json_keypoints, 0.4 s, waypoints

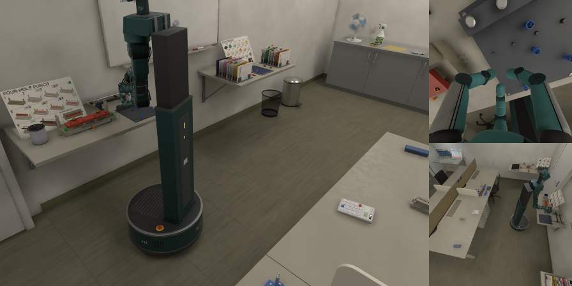R 393 -230 80, 1 0 -100, -97 -25 -1, 25, tips 0 -19 152, 18 10 152, -19 11 152. Base. Camera -908 1329 950, 32 -79 -52, -92 -39 2
{"arm": {"points": [391.8, -230.6, 199.6, 414.4, -224.8, 79.8, 371.1, -236.0, 79.4], "thumb": [0.0, -19.0, 152.5], "index": [17.8, 10.3, 152.4], "middle": [-19.5, 11.2, 152.1]}, "base": [0.0, 0.0, 0.000]}

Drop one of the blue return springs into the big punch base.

{"arm": {"points": [363.0, -309.2, 183.8, 380.9, -305.4, 63.9, 346.4, -312.5, 63.7], "thumb": [0.0, -16.1, 151.5], "index": [13.8, 8.3, 151.4], "middle": [-16.1, 9.2, 151.6]}}
